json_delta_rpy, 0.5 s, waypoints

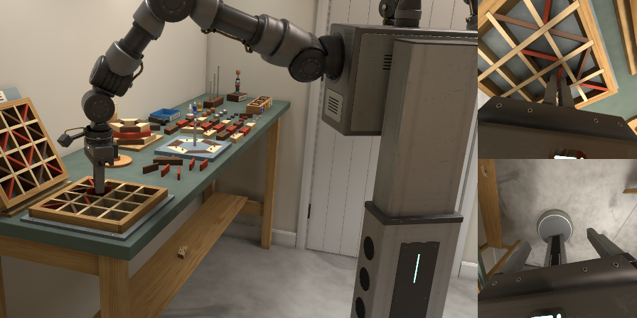R 367 -120 303, 0 0 -100, 0 -100 0, 110. L 27 783 44, -1 2 -100, 95 31 0, 6. Base. Camera -1171 665 505, 93 -18 -30, -18 -98 5

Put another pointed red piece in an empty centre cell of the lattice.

{"right": {"position": {"x": 0.3, "y": -0.3, "z": -0.1}}, "left": {"position": {"x": 0.0, "y": 0.7, "z": -13.1}, "rotation": {"roll": -1.1, "pitch": -0.1, "yaw": 0.0}, "grip": 0.00}}
